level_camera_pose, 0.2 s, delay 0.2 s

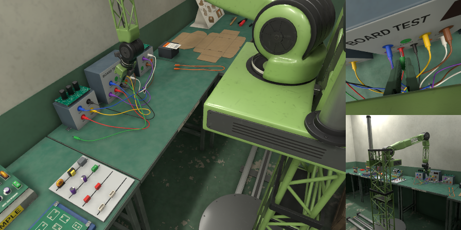R -317 672 1073, -43 87 24, 50 0 86, 11. Base. Camera 790, -3 65 76, 100 5 0
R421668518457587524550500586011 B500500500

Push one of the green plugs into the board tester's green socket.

R420671524456587524548500588000
